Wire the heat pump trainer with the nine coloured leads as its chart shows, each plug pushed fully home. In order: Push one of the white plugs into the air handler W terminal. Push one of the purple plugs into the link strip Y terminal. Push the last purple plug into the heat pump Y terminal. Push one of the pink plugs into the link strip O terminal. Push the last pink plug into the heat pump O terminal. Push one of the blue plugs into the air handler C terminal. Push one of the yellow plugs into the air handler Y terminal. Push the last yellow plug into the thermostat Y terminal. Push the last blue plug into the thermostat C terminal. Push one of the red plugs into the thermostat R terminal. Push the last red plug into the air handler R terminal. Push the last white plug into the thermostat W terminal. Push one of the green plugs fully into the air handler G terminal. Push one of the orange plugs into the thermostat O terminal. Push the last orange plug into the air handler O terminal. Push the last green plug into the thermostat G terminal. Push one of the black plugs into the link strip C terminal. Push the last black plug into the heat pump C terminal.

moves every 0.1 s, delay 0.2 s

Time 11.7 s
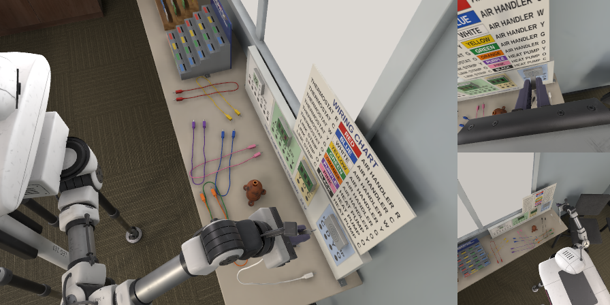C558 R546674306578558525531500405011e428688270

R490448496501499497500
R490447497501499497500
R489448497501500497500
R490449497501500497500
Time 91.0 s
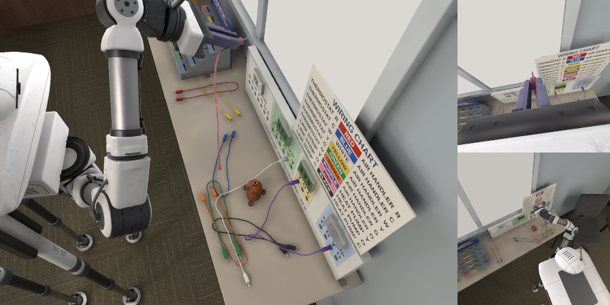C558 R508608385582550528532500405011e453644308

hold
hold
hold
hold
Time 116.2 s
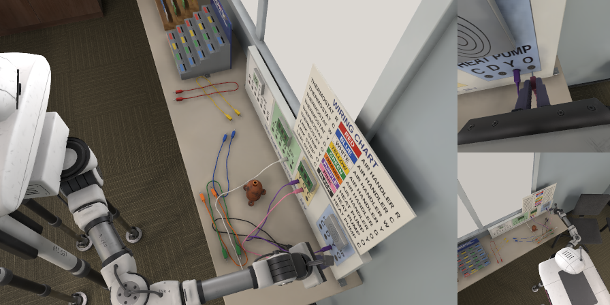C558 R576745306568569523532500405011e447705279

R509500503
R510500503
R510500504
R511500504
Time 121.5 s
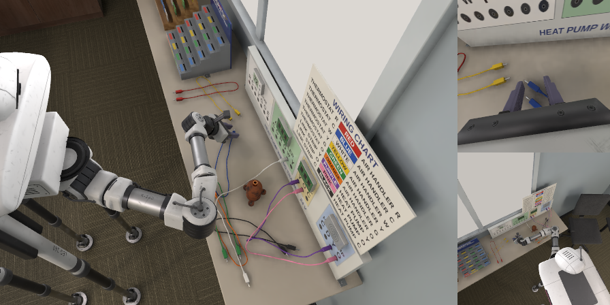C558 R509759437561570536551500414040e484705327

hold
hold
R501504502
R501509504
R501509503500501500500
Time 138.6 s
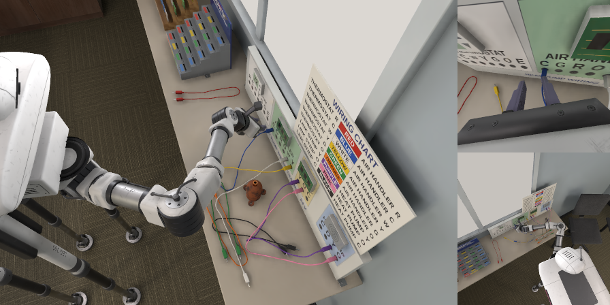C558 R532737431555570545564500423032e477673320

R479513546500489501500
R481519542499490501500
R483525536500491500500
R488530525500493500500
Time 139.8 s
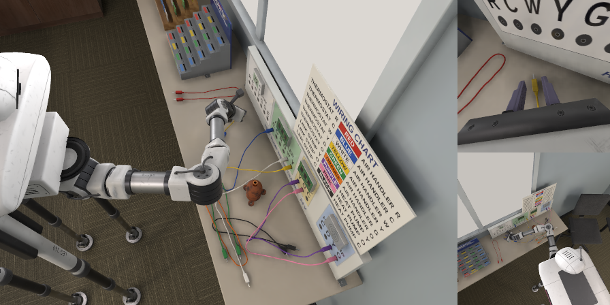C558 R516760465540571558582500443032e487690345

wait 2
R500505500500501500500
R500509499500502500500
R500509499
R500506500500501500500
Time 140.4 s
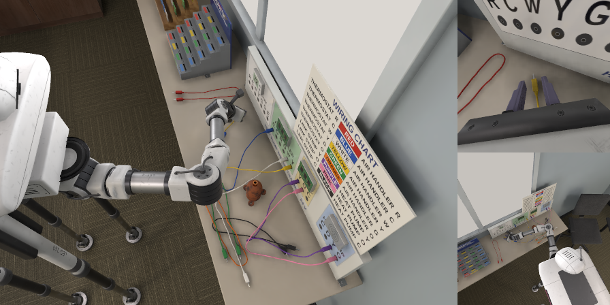C558 R516761465541571558582500442032e487691345

hold
R500501500
hold
hold
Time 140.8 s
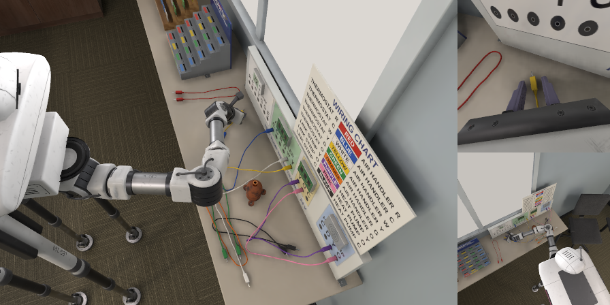C558 R516764464542571557581500441032e487694346

R500500500500500500468
hold
hold
hold
hold
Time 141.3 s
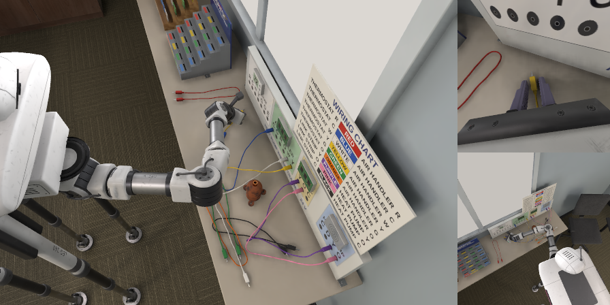C558 R517764464542571557581500441015e487694346

hold
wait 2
R500495500
R500487499
R501476495500502500500
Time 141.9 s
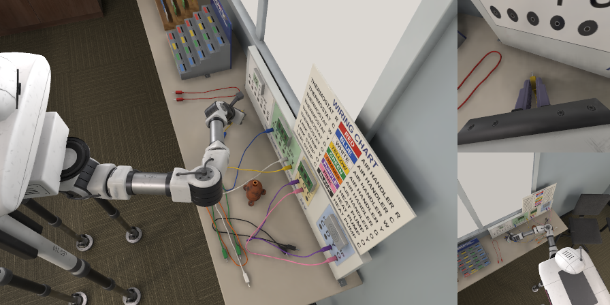C558 R517764464542571557581500441011e487694346

R502468489500505500500e496476491
R504461482500508500500e494471486
R506457477500511500500e493472485
R507457472500513500500e491471482
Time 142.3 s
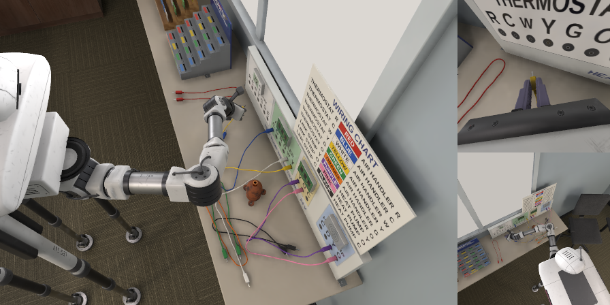C558 R517754462544571556579500438011e487687343

R506459470500514500500e489472483
R506463472500515499500e489474487
R505469479500515499500e494487493
R502485496500515500500e504505509
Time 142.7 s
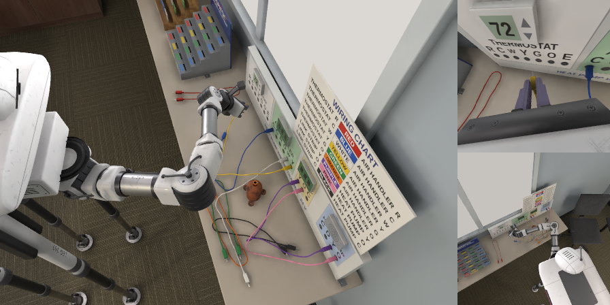C558 R520734449555570545564500423011e483675335

R499503513500515500500e510511530
R497517528500514499500
R496525535500512499500
R499528532500510500500
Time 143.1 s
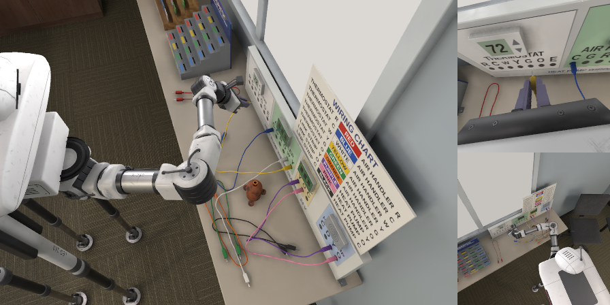C558 R520730449564570532545500411011e483674339

R504526524500507500500
R508521514
R510515508500501500500
R508508504
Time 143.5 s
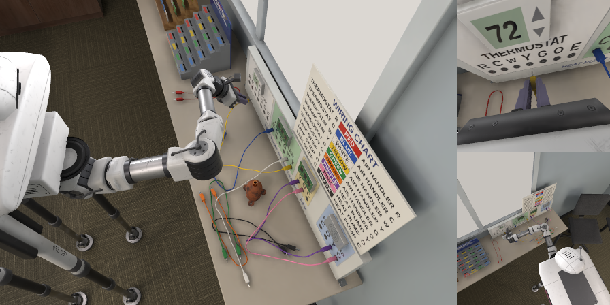C558 R521741462568570523533500405011e486681359

R505503502
R503501500
hold
R501500500
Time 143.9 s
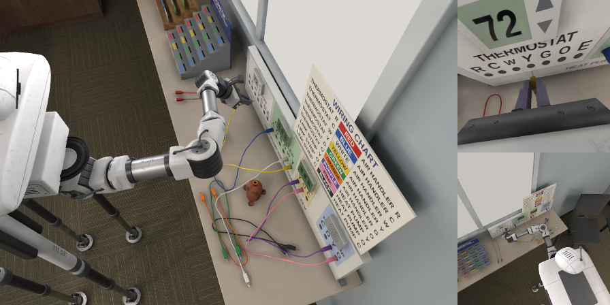C558 R524744463568570523532500405011e487684362

hold
hold
R502500501
R504499502500501500500
R506500503
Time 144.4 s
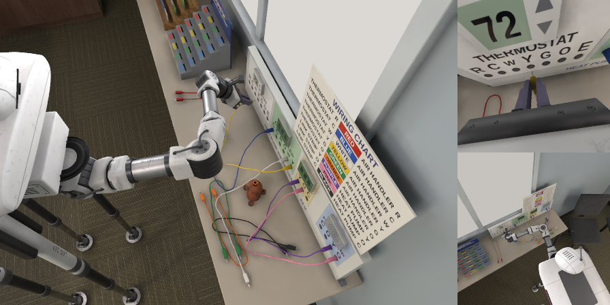C558 R524744463568570523532500405011e487684362

R507500503
R508500503
R509499504
R511500504
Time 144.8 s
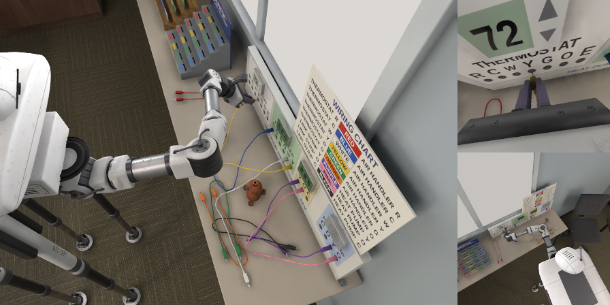C558 R527744464568570522531500405011e487685363

R512500504501500499500
R511500503
R510500503
hold
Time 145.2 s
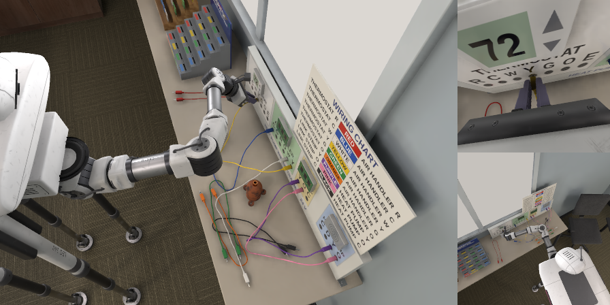C558 R530744465567571522531500405011e486685364

hold
R504500501501500498517
R502500501
R501500500
hold
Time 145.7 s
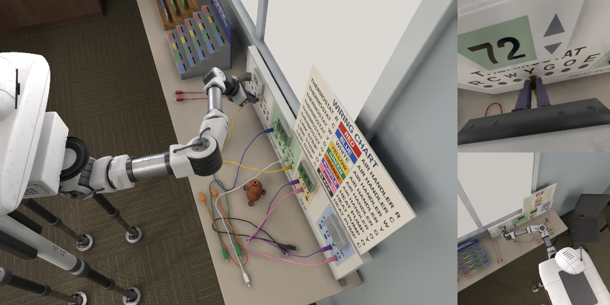C558 R530744465567571522531500405011e486685364

hold
hold
hold
hold
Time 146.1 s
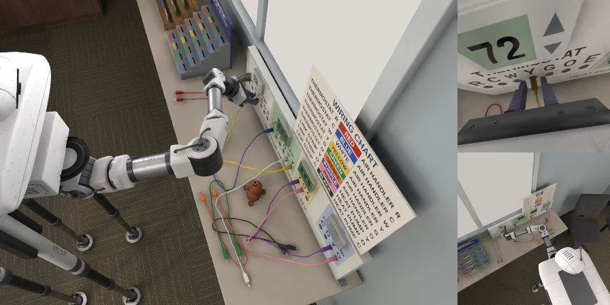C558 R530744465568570522531500405028e487686364

R498494499500500500494
R495488498500499500500
R489484494500497500500
R485483490500494500500
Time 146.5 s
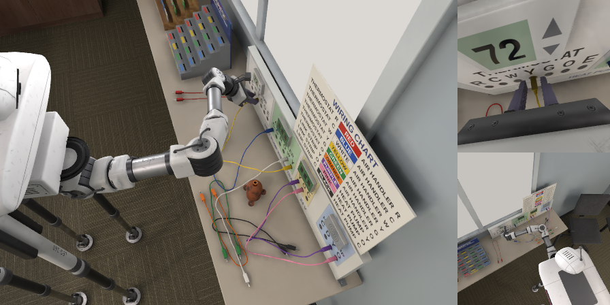C558 R530742465568570522531500405028e486685364

R483488486500489500500e498486472
R481495482500485501500
R480500480499484501500
R480502480500483501500
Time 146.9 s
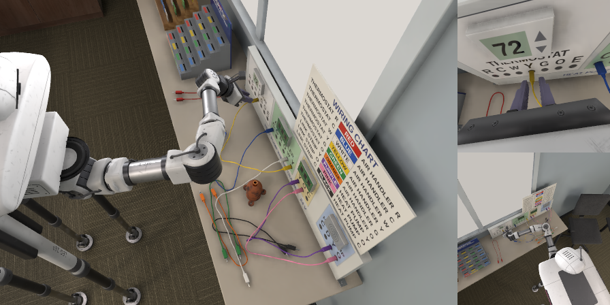C558 R524737461566569529540500408022e486680356

R480503480500482501500
R481504479500482500500
R481505479500482500500
R480507479500482501500
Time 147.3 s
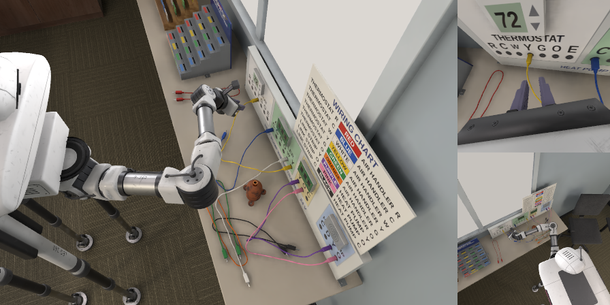C558 R514737451554570546565500424022e484679338

R480509479499483501500e487495466
R480512479499483501500e486494469
R481518481500483501500e488500473
R483524483500485500500e491506478
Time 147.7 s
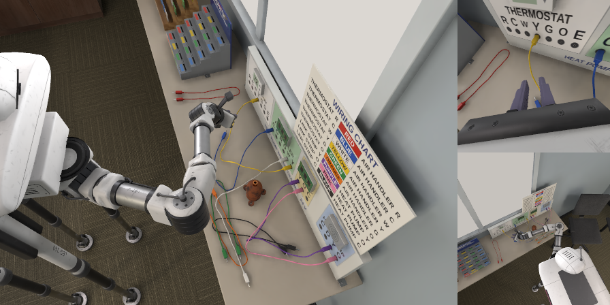C558 R506740442540571558583500444022e479678322

R488530487500489500500e496514487
R493532492500494501500e500519493
R497528496500497501500e502520498
R499522499e503518501
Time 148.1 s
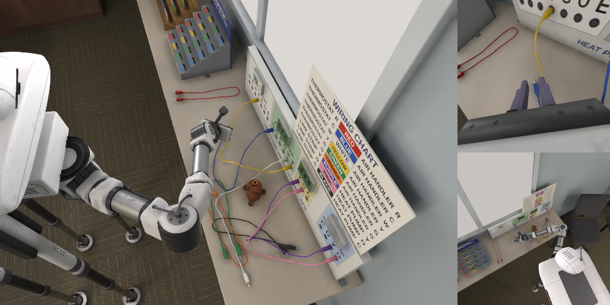C558 R499752435528571565592500461022e476681312

R500513500e502512500
R500506500e501505500
Re500501500
hold
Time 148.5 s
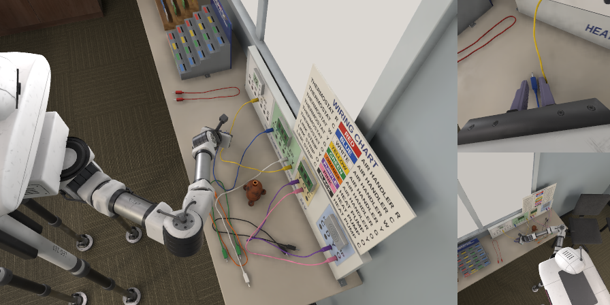C558 R499760435526571566593500462022e476688311

hold
hold
hold
R500505503500499500500
R500510505
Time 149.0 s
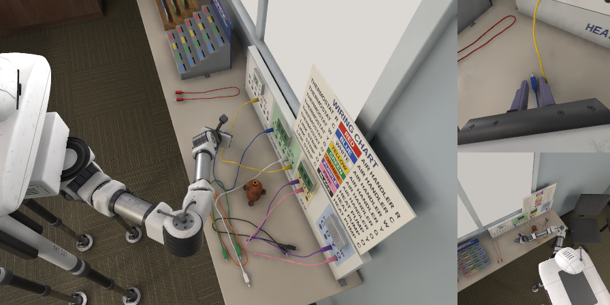C558 R499760435526571566593500462022e476688311

R501510504500499500500
R501506501
R500503500
hold
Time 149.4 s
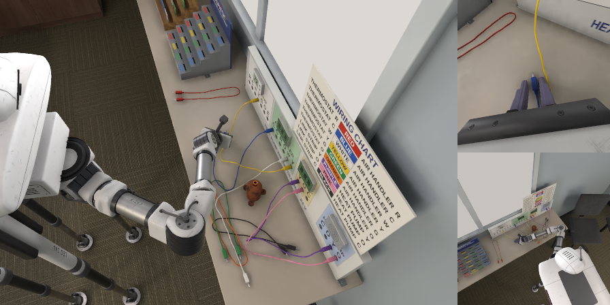C558 R499763436526571566593500464022e478691313

hold
hold
R500500500500500500478
hold
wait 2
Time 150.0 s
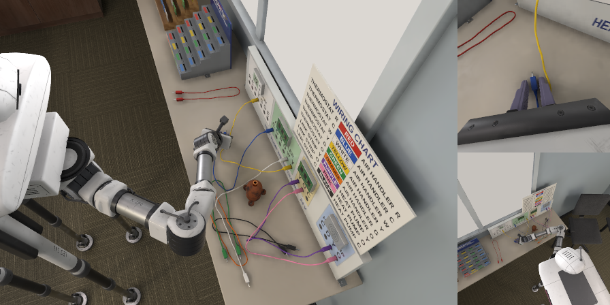C558 R499764436525571566593500464022e478692313

hold
hold
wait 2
R500494500
R500486500e499485501
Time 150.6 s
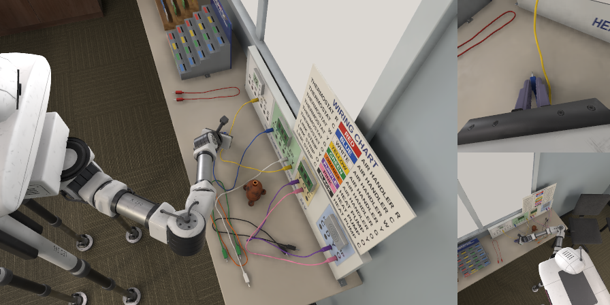C558 R499764436525571566593500464011e478692313

R501475502500501500500e498475501
R502466505500503500500e498473504
R503462511500506500500e500477509
R505461517500510500500e504482516
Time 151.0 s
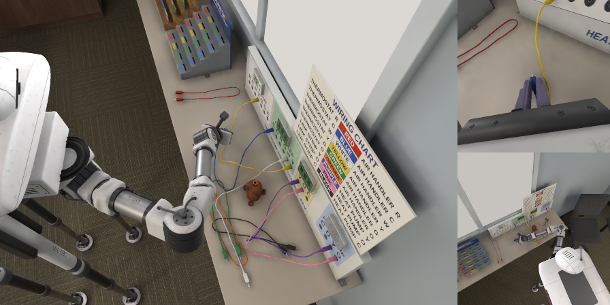C558 R499756437526571566593500462011e477686313

R508466524500514499500e509488526
R510473528500517499500
R511482530500518500500
R511489530500518500500
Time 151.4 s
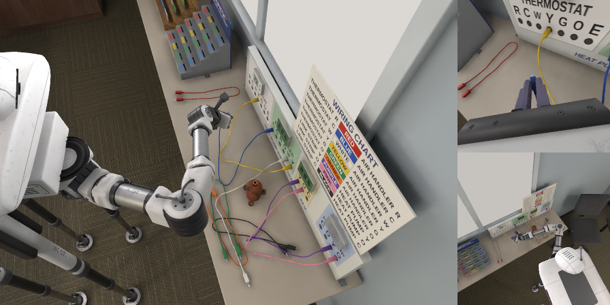C558 R502740445537571560585500447011e479678320

R510496530500519499500
R510500530500519499500
R510501530500518499500
R510501530500518499500e502500553
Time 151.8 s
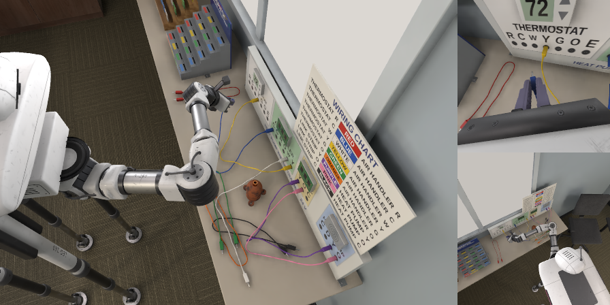C558 R506736458552571547567500426011e484678340

R510502530500518499500
R511504528500517500500
R512509524501514500500
R513513519501510499500
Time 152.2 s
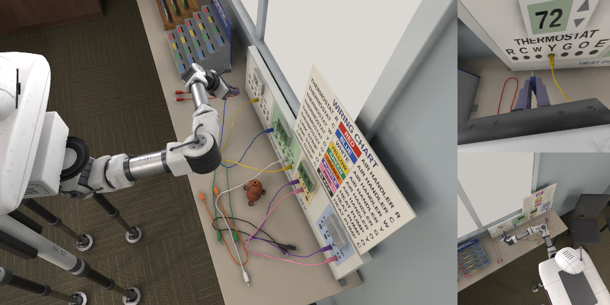C558 R511737471564571531544500410011e485679363

R514515512500506499500
R513513507
R509509504
R506503502
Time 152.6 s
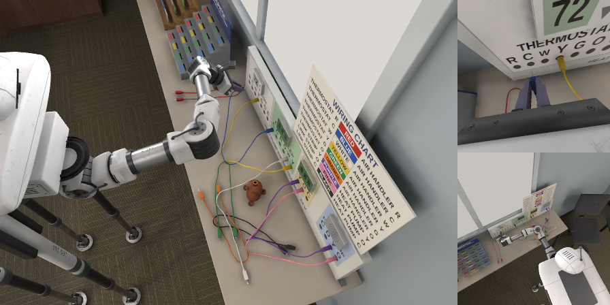C558 R517743479568570522532500405011e484684377

R503500501
hold
hold
hold
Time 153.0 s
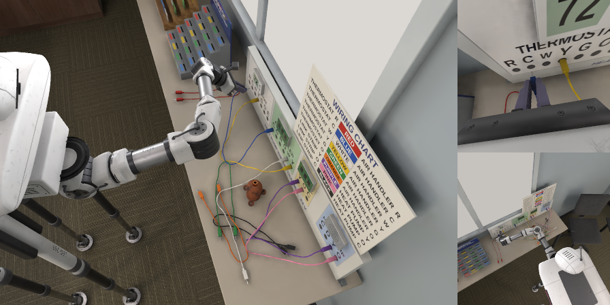C558 R519744479568570523532500405011e484686378

hold
R502500501
R505500502500501500500
R506501502
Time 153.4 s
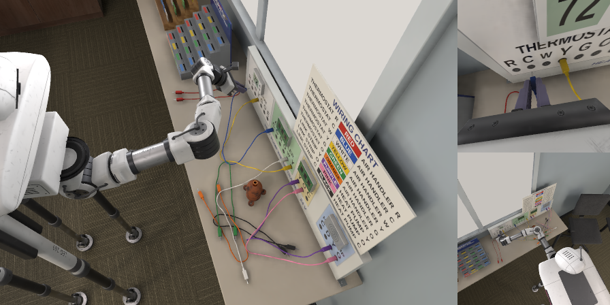C558 R519744479568570523532500405011e484686378

R507501503
R509500503
R509500503
R511500504
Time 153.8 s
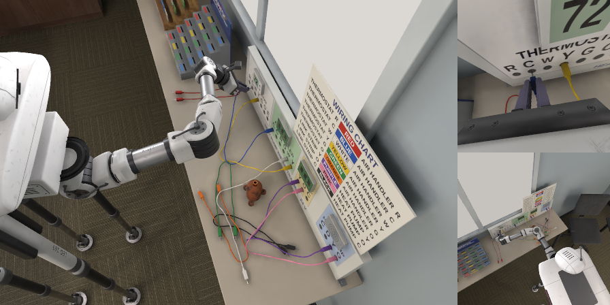C558 R522745481568570522531500405011e484686379

R512500504
R510500504
R509501503501500499500
hold
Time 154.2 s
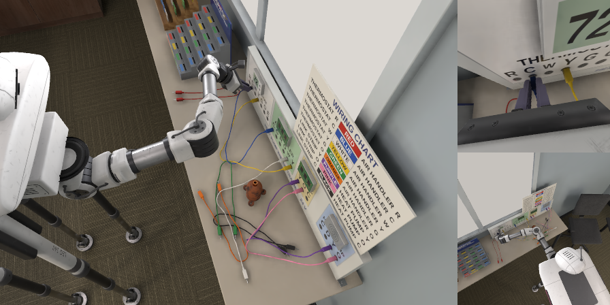C558 R524744481567571522531500405011e483687380

hold
R504501501501500499517
R501501501
R501501500
hold
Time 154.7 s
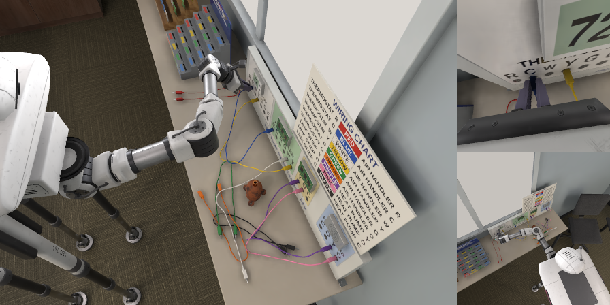C558 R525744482567571521531500405011e483687380

hold
hold
hold
hold
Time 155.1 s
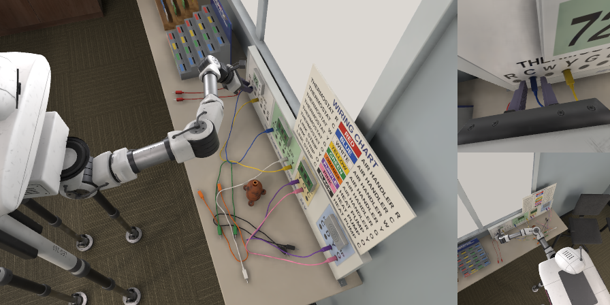C558 R525745482568570522531500405028e484687380

R497493500500500500508
R494486499500499500500
R489482498500496500500
R484483498500492500500
R482488500500487500500
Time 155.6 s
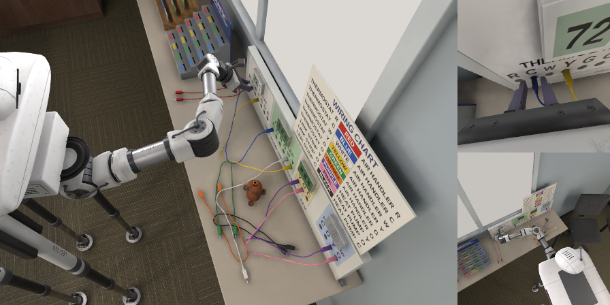C558 R524742481567570523531500405028e484686379

R480495501500483500500
R480500501500482500500
R480501502500482500500e502495482
R480502503500481500500e502497482
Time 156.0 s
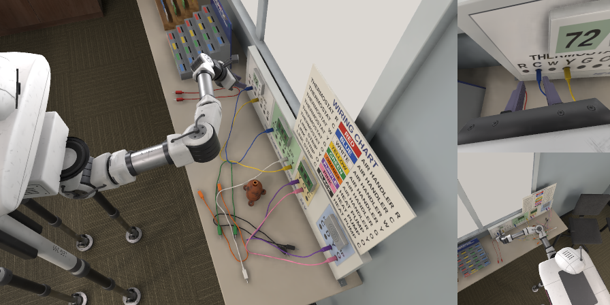C558 R517737481563570532545500411036e485682372

R479502502500481500500
R479502501500481501500
R479502502500481501500
R479502502500481500500
